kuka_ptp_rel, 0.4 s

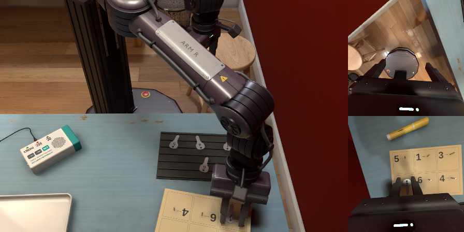R joints 74 15 -79 11 -64 -26 144, 679 -377 28, 15 -31 -94, -90 -43 0, 27. L joints 8 -3 -44 106 7 -114 37, 373 -39 71, 0 0 -100, 0 -100 0, 110. Torso joints 730. Camera 750 -681 698, -39 52 -76, 80 59 0

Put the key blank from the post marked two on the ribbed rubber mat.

R: PTP_REL {A1 -0.24, A2 1.46, A3 -0.95, A4 3.21, A5 -0.44, A6 -0.12, A7 2.13}
R: GRIP(21.5)
